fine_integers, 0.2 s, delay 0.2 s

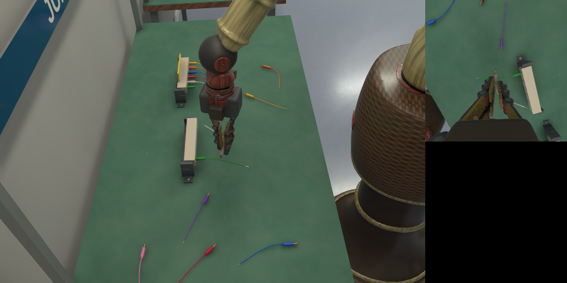R 537 264 110, 0 0 -100, 100 -3 0, 8. Base. Camera 336 948 879, 22 -65 -73, -97 -25 -7
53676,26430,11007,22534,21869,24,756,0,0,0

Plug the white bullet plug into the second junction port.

54694,23465,9295,27966,14286,71,0,-2,5,0
